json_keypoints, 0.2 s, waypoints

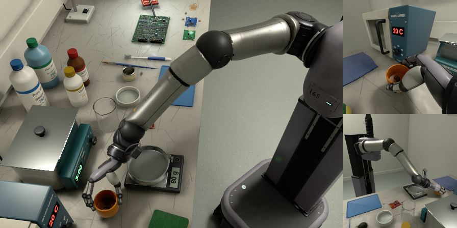R 713 -170 911, 34 69 -64, 91 -40 5, 52, tips 13 6 105, 18 69 105, 3 72 105, -10 71 102. Camera 784 201 1671, -39 -51 -77, -79 61 0
{"arm": {"points": [672.4, -252.4, 987.8, 679.8, -155.0, 909.3, 745.9, -184.2, 912.6], "thumb": [12.8, 5.6, 104.8], "index": [18.2, 69.1, 105.2], "middle": [3.0, 72.1, 104.8], "ring": [-10.4, 70.5, 102.3]}}

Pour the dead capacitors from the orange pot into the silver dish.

{"arm": {"points": [647.2, -254.4, 1025.5, 663.5, -171.5, 935.5, 717.2, -190.6, 946.3], "thumb": [13.2, 19.5, 104.6], "index": [17.8, 61.0, 104.5], "middle": [3.2, 67.6, 104.2], "ring": [-9.9, 68.5, 102.3]}}
